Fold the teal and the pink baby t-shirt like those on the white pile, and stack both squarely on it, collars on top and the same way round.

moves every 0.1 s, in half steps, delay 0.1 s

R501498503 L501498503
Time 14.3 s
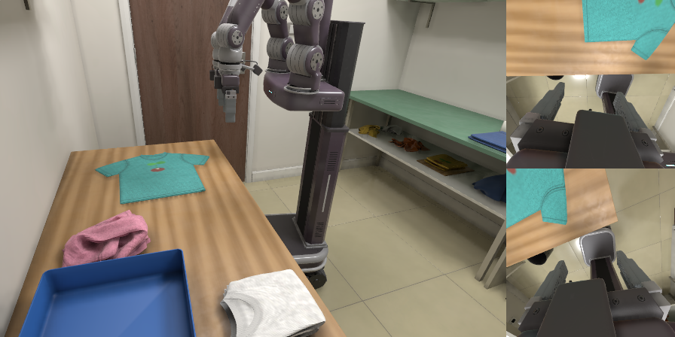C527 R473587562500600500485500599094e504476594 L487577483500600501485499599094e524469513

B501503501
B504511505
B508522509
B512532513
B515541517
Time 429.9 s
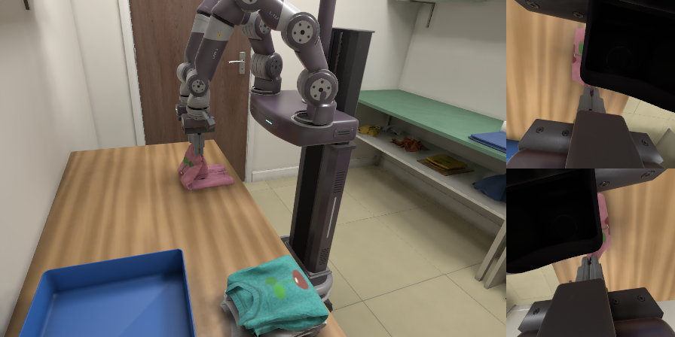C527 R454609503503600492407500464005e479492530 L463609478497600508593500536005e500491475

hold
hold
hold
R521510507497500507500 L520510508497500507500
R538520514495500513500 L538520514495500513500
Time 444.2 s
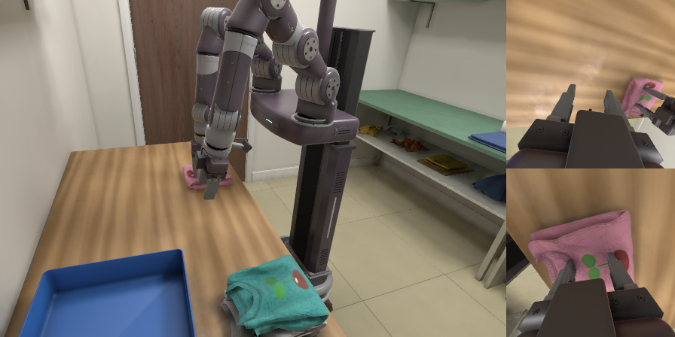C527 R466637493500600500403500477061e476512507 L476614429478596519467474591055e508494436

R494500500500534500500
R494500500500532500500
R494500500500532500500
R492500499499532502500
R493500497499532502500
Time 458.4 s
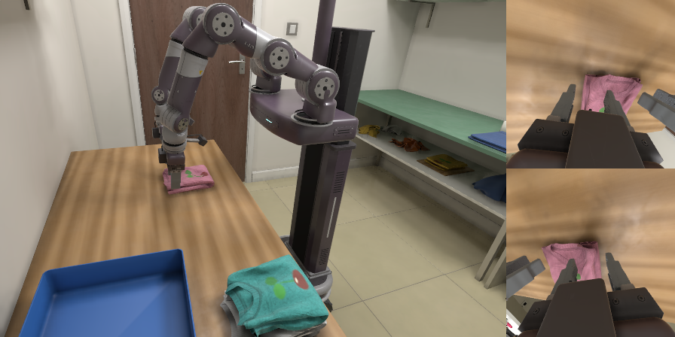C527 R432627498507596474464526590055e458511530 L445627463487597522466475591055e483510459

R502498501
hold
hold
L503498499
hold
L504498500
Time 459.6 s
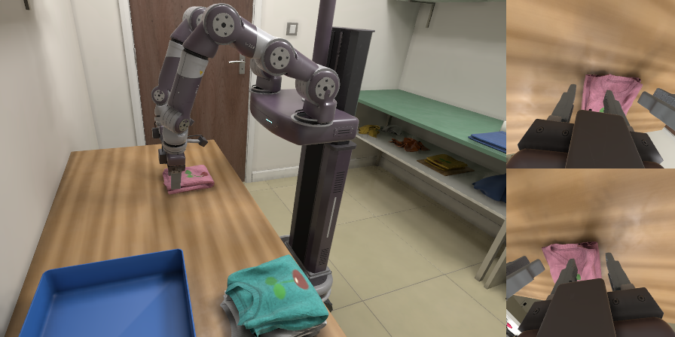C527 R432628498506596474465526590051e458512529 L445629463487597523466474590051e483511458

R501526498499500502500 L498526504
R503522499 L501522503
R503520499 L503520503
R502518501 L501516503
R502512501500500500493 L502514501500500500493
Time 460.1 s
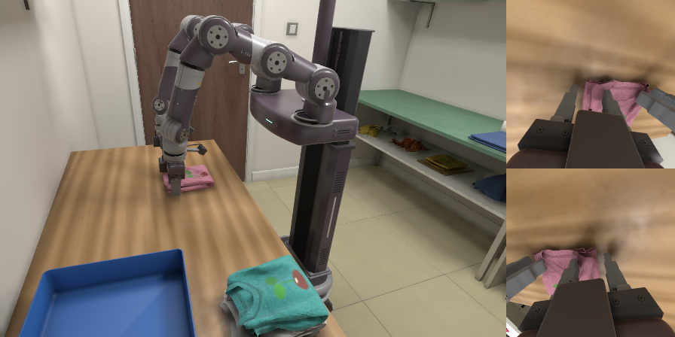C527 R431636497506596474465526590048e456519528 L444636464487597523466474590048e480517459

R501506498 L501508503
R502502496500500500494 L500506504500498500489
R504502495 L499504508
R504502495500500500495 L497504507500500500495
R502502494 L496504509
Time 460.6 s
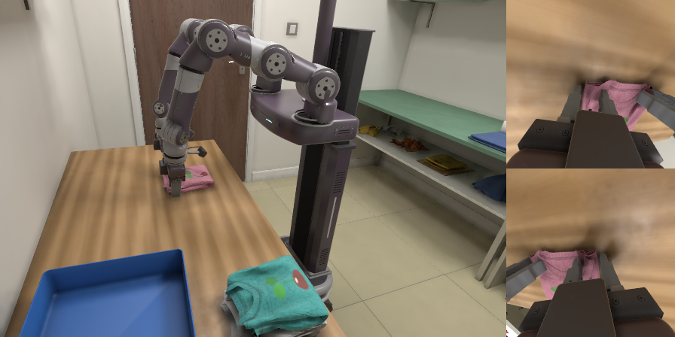C527 R432638496506597475465526590035e456521527 L445638465488597522465475590035e479519459

R503500493500500500491 L496502509501500503490
R503500493 L496502509501500503490
R504500495499500502497 L498500506
R504498495 L500500506
R503498497500500500495 L500500506502500501492
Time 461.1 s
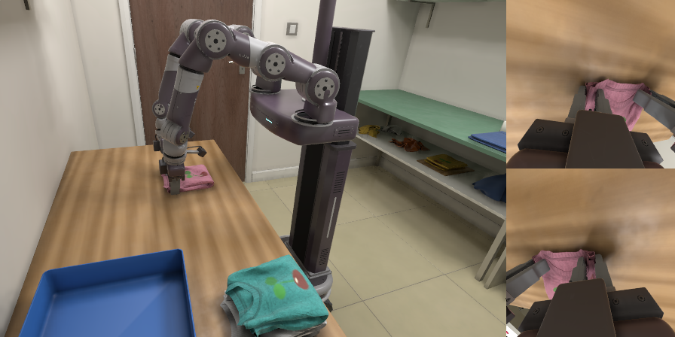C527 R432639495506597475465526590019e456521526 L444638467488597522466475590021e478519460

R503500497 L500500506
R503502497 L500502506
hold
hold
hold
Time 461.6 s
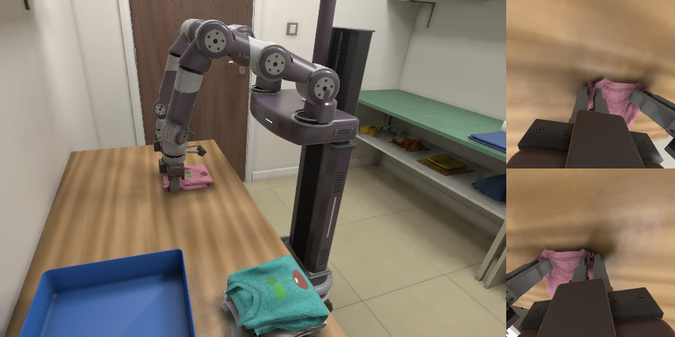C527 R433638494506597475465526590015e457521525 L443638468487596523466474590014e478519461

L502502501498500499503
hold
R502500501 L502502501500500500497
hold
hold
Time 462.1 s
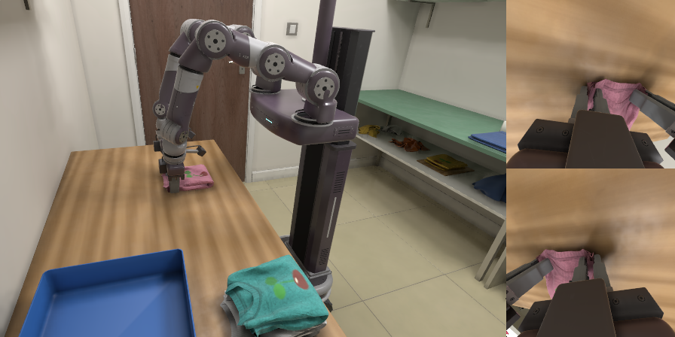C527 R433638494506597475465526590015e457521525 L443638468488597523466474590015e478519461

hold
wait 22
R503500499500500500493 L501500503500500500493
R503500497500500500493 L501500503500500500493
R503500497500500500495 L501500503498500499495
hold
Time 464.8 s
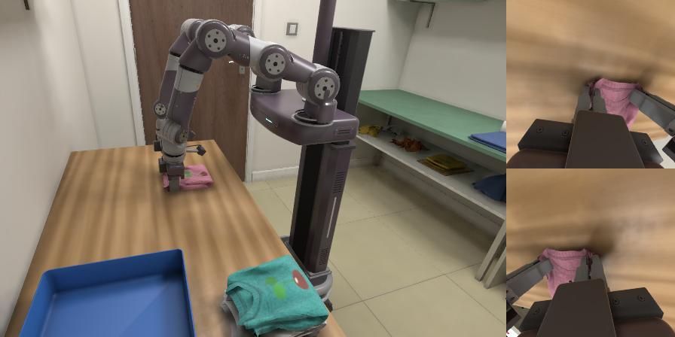C527 R433638493506597475465526590007e457521525 L443638468487596523466474590008e478519461

hold
hold
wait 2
R501490503499500502500 L504494500499500502500
R503478503 L506482500
R507470503498500504500 L508470501498498504500
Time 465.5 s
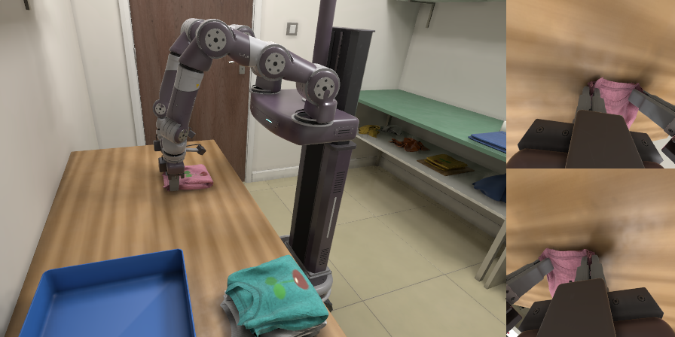C527 R433637493506596474465526590007e457520525 L443637468487597523466474590006e479518462

R511464505498500504500 L509464504
R513462505498502504500 L513460505498500504500
R515460506 L515458506
R518456508498500504500 L519456506498500504500
R523452507498500506500 L525452508498500506500
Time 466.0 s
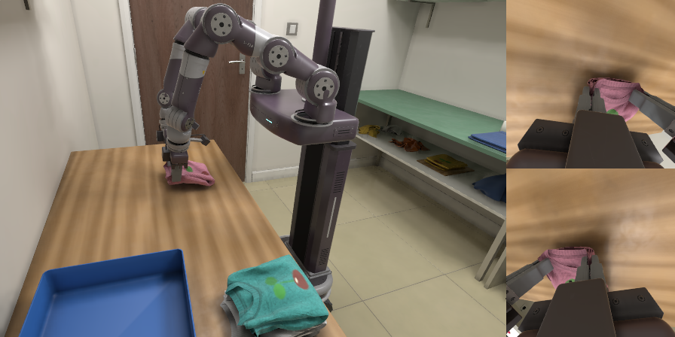C527 R435628494503596473465526590006e461511527 L445628469484596521466475591006e483509463

R530446510498500506500 L532448511500498506500
R536444513498500506500 L535444515500498504500
R535444515498500504500 L535444515498500504500
R531446513498500504500 L532446511498500506500
R526450511498500504500 L527450509498500506500
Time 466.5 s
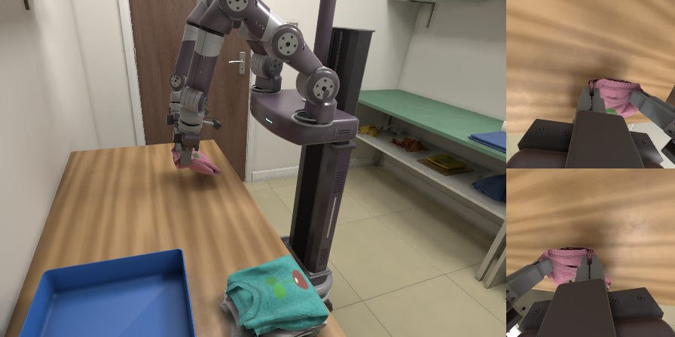C527 R443614497497596471464526590006e471497532 L453613472479596519467474591006e492495466

R523452507498500504500 L524454510498500504500
R521454507498500504500 L520456508498500504500
R520456508498500504500 L521456507
R518458508498502504500 L519458506501500503500
R517458507498502504500 L517458507500500504500
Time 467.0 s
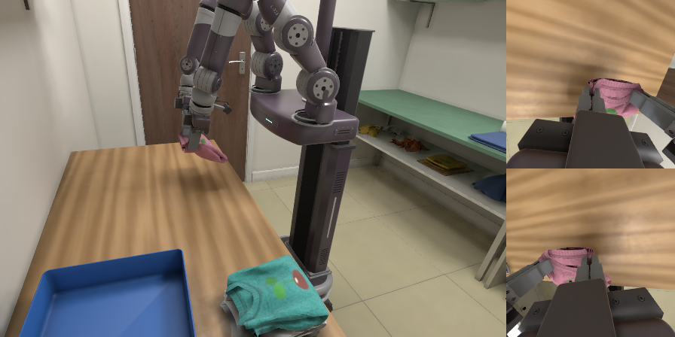C527 R449601499493595470463526589006e482486537 L459601474475595517467475591006e504483469

R515460506498500504500 L515460506498498504500
R511464505 L513464505498498504500
R507478503499500502500 L507478503
hold
hold
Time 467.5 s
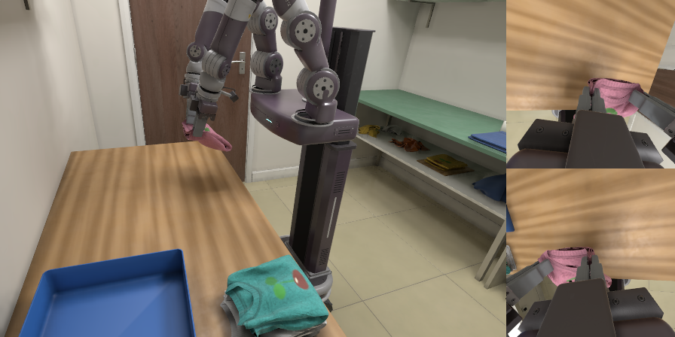C527 R452591501490594469463526589006e489479542 L462591476471594516467474591006e514477471

hold
hold
hold
hold
hold
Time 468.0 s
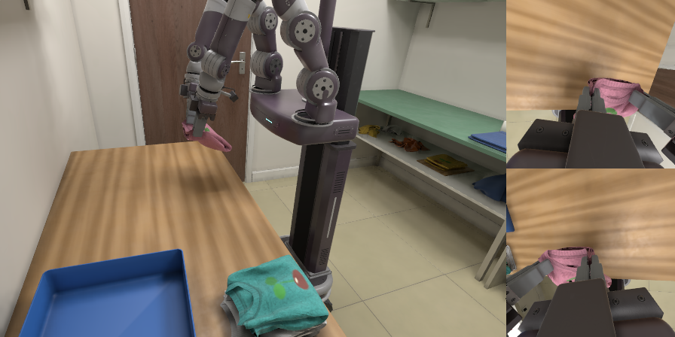C527 R452591501490594469463526589006e489479542 L462591476472594517467474591006e513477471

R502498501
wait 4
B499500500
B494503500
B484507500
B473512500
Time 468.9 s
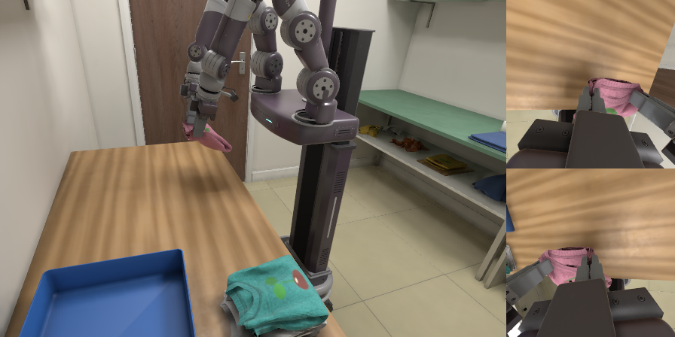C527 R453591501490594469463526589006e490479542 L463591476472595517467474591006e514477471

B463517500
B455521501
B449524501
B445526500
B442526500
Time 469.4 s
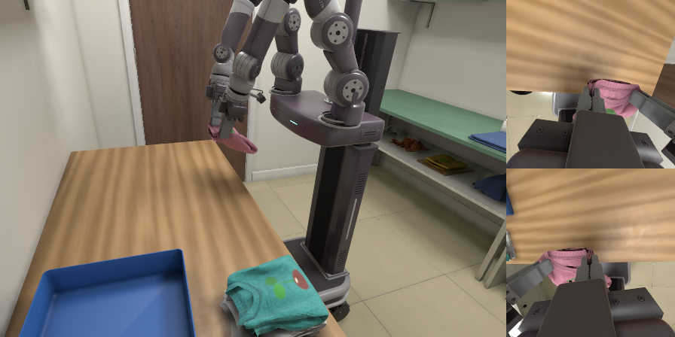C527 R477591499490594468463526589006e513479540 L487591474472594516467474591006e538477470

B441526501
B443526501
B447525500
B451523500
B458519500
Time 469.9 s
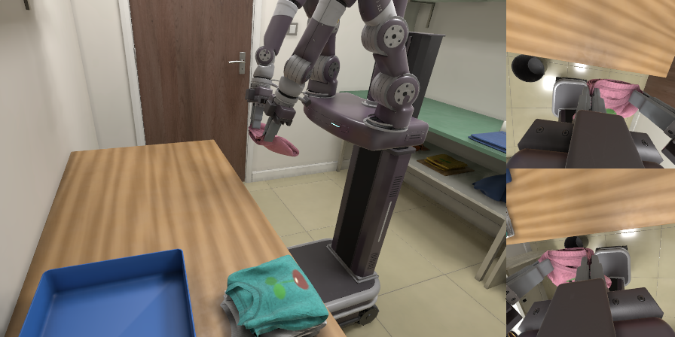C527 R511591497490594468463526589006e547479538 L521591472471594516467474591006e572477467

B468514501
B478510501
B488506500
B496504499
B500508500
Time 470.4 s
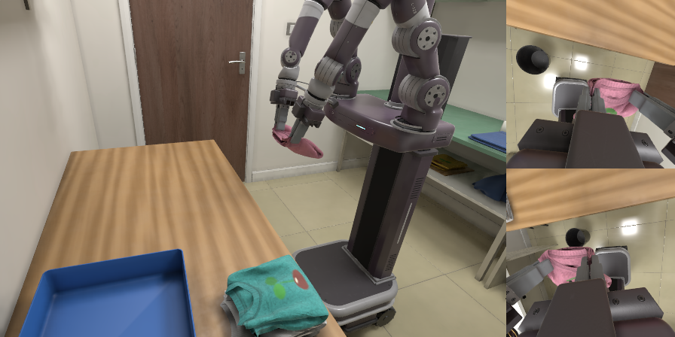C527 R529591496489594468462526589006e565479537 L539591471471594516467474591006e589477466

B501517500
B501527500
B500536500
B500544501
B501550501
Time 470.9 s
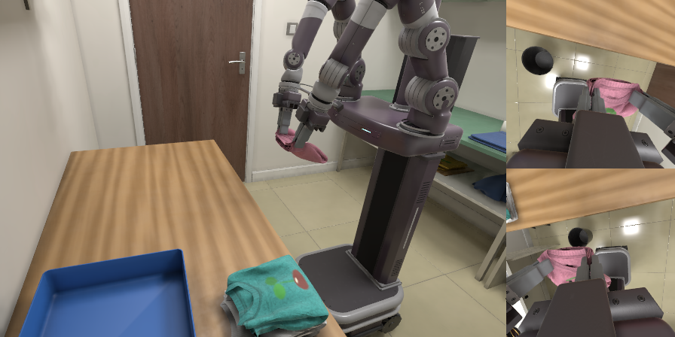C527 R532591486490594468463526589006e569479526 L542591461472595516467475591006e593477456

B501555500
B501561500
B500565500
B500567501
B501568501
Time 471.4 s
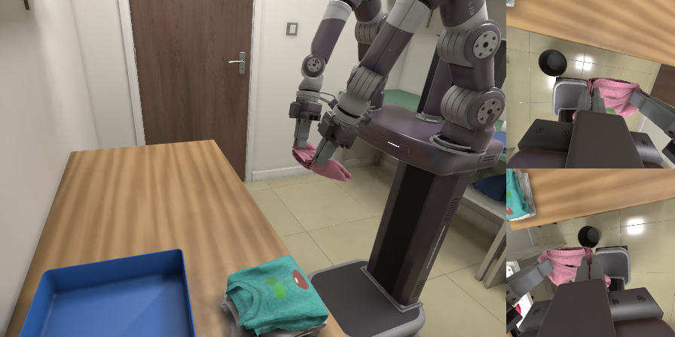C527 R543591456490594468462526589006e580479497 L553591431472595516467474591006e604477426

B501569500
B501567500
B501565500
B501561501
B500556501
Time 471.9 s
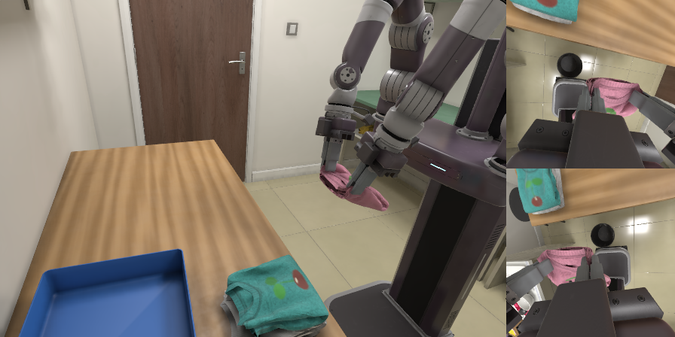C527 R556591421490594469462526589006e592479462 L566591396471594517467474591006e617477392

B500550500
B500543500
B501535500
B501526500
B500518500
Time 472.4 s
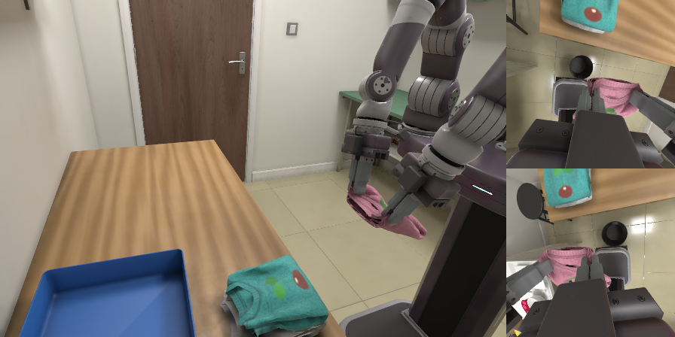C527 R566591396490594469462525589006e602479438 L576591371471594517467474591006e627477368

B500509500
hold
hold
hold
hold
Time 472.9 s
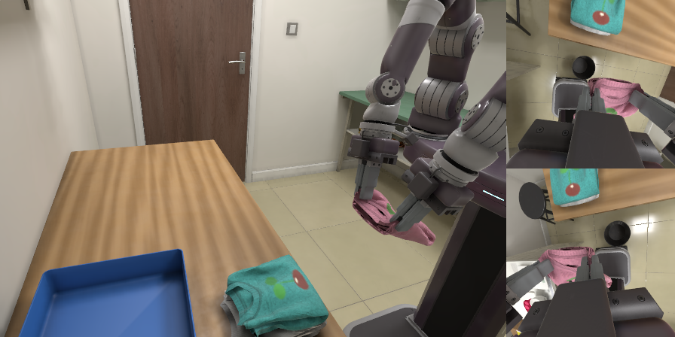C527 R567591392490594468462526589006e603479434 L577591367471594516467474591006e628477363

hold
hold
hold
hold
hold
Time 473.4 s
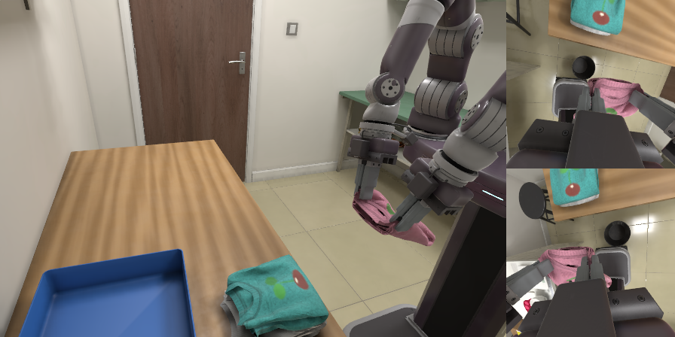C527 R567591392490594468462526589006e603479434 L577591367471594516467474591006e628477363

hold
hold
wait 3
R475496487 L473496487
R447494476499500502500 L445494475499500502500
R435496469 L433494468
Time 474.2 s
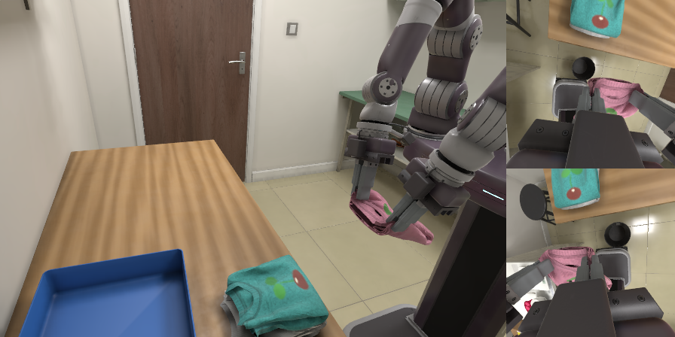C527 R563591390490594468462526589006e602479433 L573591365471594516467474591006e627478362

R437496469 L436494471499500502500
R440494473499502502500 L440494473498500504500
R445494475498502504500 L444494474
R448496474 L445496475498500504500
R448496474498500504500 L445496475
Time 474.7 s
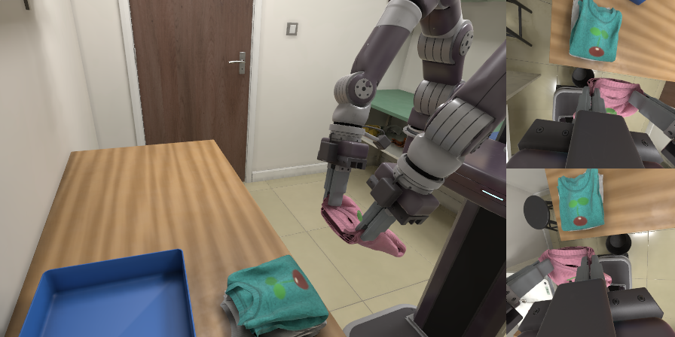C527 R546590382489594468462526589006e593485428 L556590357470594516467474591006e619483358

R447498476 L447496476
R451498477 L451498477498500504500
R453498478498500504500 L453498478
R456498480 L455498479498500504500
R456498480498502504500 L456500482
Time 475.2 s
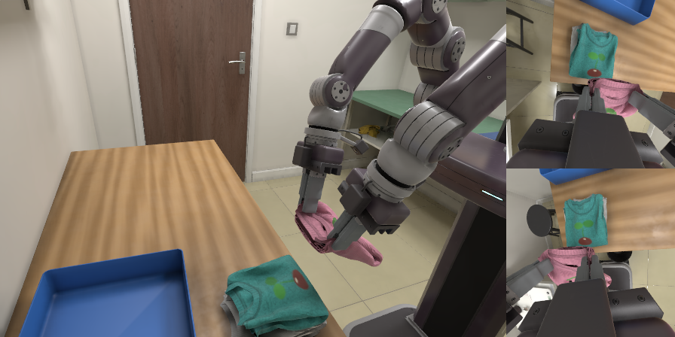C527 R532590375487594467462526589006e585492424 L542590350469594515468475591006e612490355

R458502480 L458502482500500504500
R458504480498500504500 L458504480
R460504481 L460504481498500504500
R462504482498500504500 L461504484
R463504485 L461504484498498504500
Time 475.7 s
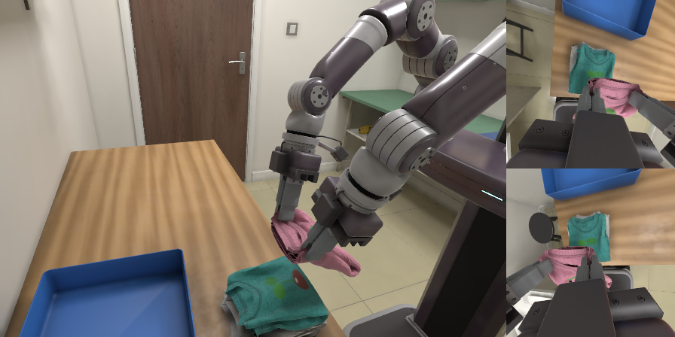C527 R520591369485593467462525589006e579500421 L530591345467593515469474592006e605498352

R465506485498500504500 L464506483
R466508484 L468508484498500504500
R468508484498500504500 L467508486
R470508488 L470508488498500504500
R483504493 L483504493
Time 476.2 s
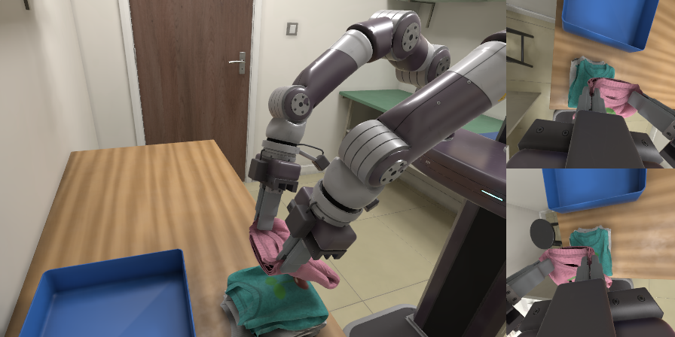C527 R510594365483593466461525589006e573509418 L520594340465593514469475592006e600507350

hold
L504496502
hold
hold
hold
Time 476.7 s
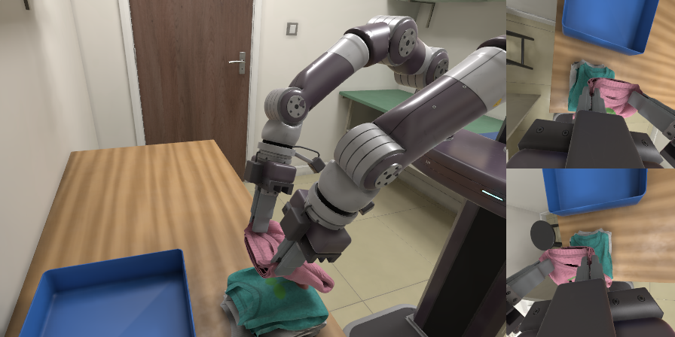C527 R509594364482592466461525589006e572512417 L518594339464592513469475592006e599509349

hold
hold
hold
hold
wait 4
R507512505 L507512505
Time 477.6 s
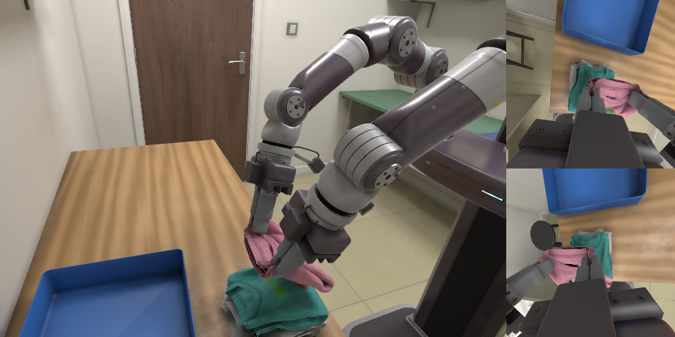C527 R508594364483592466461525589006e572512417 L518595339464592513469475592006e599510349

R510528508 L510528506501500498500
R510534508501500498500 L508534506
R505532504 L505532504501500498500
R502530501501500498500 L501530503
R498528499 L498528499
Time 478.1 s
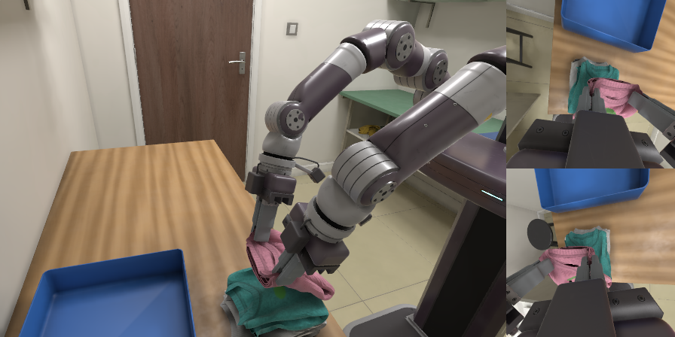C527 R510601365483593466461525589006e571514417 L519602340465593514469475592006e597513349

R493528497 L494528498
R488528497 L491526496
R488526497 L489528495
R491524496 L489526495
R491524496 L491524496
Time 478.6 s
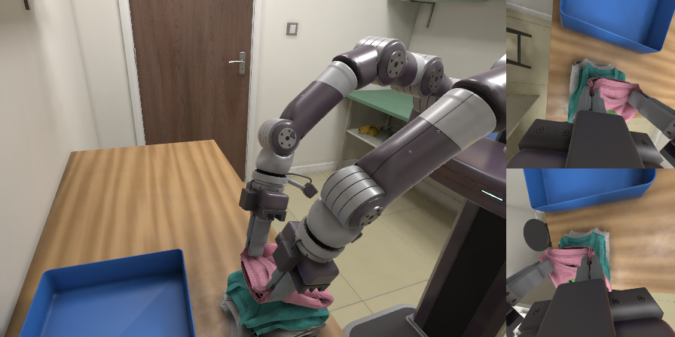C527 R507610364484593467462525589006e568522415 L517610339466593514469475592006e594520348

R493524497 L493522497
R492522499 L492522499
R492520499 L492520499
R494520498 L494520498
R496518498 L494518498
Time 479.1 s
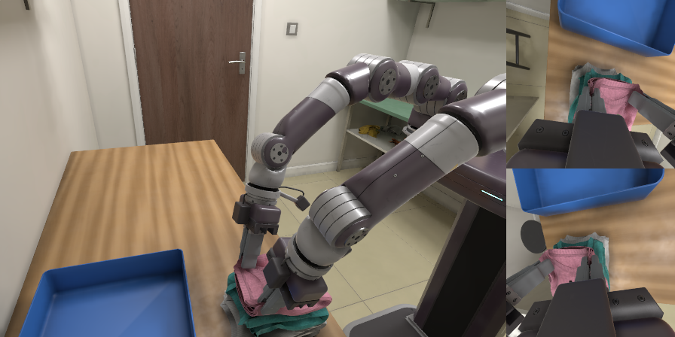C527 R504617363484593467462525589006e566531415 L514617338466593514469475592006e592528347

R498510499 L496510498
hold
hold
L504496502
hold
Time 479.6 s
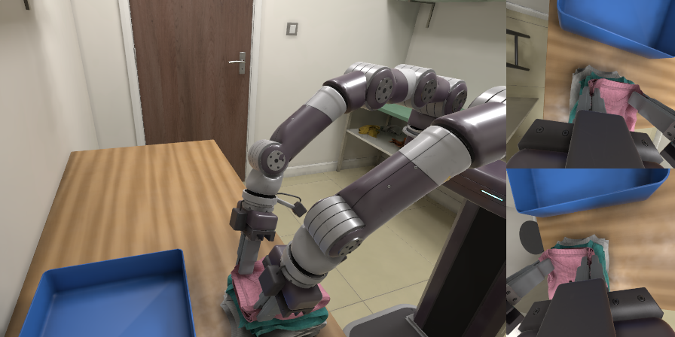C527 R503619363484593467462525589006e566534414 L513620338465593514469475592006e591532347

hold
hold
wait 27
R500506500 L500506500
R497512501501500498500 L498512499501500498500
R499512502 L499512497
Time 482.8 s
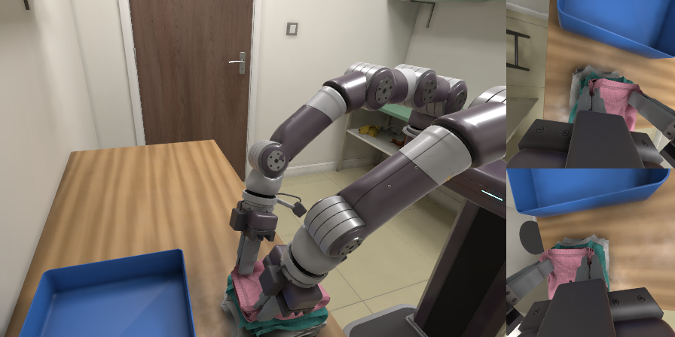C527 R503620362484593467462525589006e565535414 L513620338465593514469475592006e591532347

R499508502501500498503 L501508498501500498504
R500502504 L503502499
R500498506500500500510 L503498497500500500509
R501496507 L504496495
R501494509500500500510 L507494494500500500510
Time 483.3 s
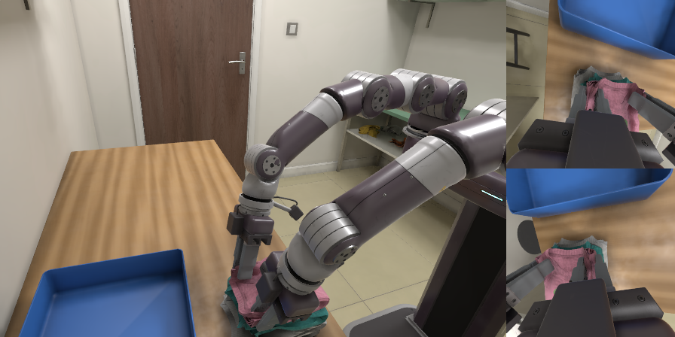C527 R502622363485593467462525589020e565539414 L512622337467593514468475591020e591536346

R500494511 L508494492
R498494510499500502510 L506494492500500500510
R497492512 L506494492
R499492513 L506492492
R499494513 L508492490
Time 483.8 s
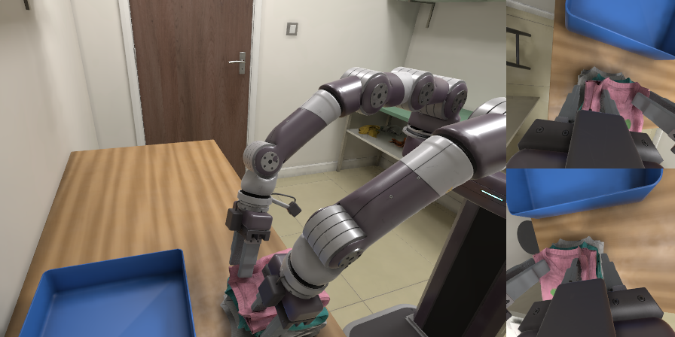C527 R501621365485593467462525589040e564537416 L513621334467593514468475591040e591535345

R499492513500500500504 L508494490500500500504
R498490514 L507492488
R498492514 L507490488
R498492514 L507490488
R498488514 L507490488
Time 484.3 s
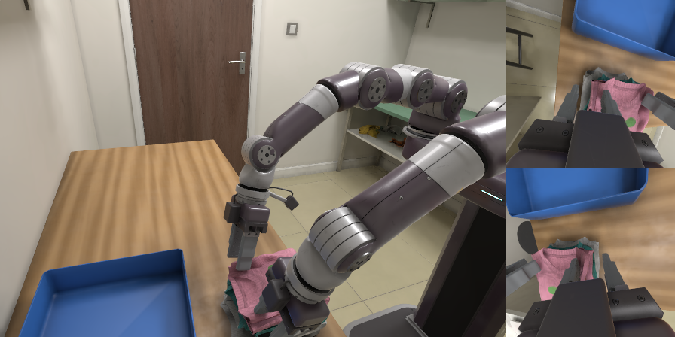C527 R500620368485593467462525589044e564535418 L514620331467593515468475591044e592534343

R498484514 L508486490
R499482513500500500503 L509482493499500502503
R504478512499500502500 L509476493
R504472510 L511472494499500502500
R506466511 L513468495
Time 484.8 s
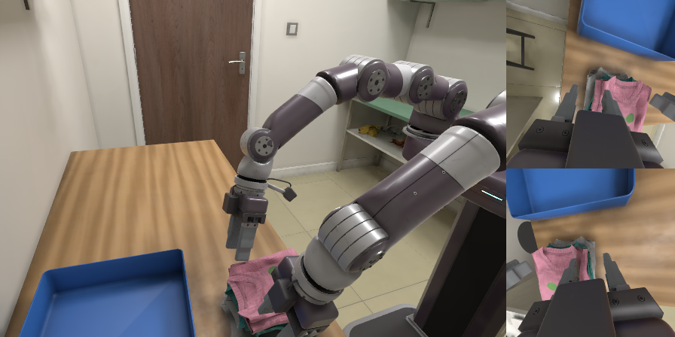C527 R499616372484593467462525589047e564530420 L516616328466593514468475591047e593529342

R506468511 L512468496
R505480509 L507478499
hold
R502498501
hold
